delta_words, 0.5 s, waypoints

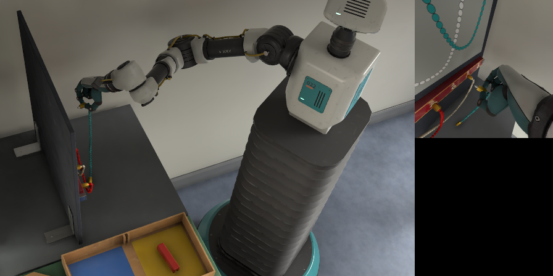R -204 1387 1218, -29 92 -26, -70 -2 72, 2, tips 18 34 106, 18 57 108, 7 45 62, -10 43 55, -22 42 51. Base. Camera 1681, 10 77 63, 99 -13 0

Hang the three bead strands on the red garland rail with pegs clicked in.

R left 79 down 73 away 73 tipnear 4 cw 16 tipright 3 close 2t501512494i503488492m500500500r500499500l500500500 B500500500
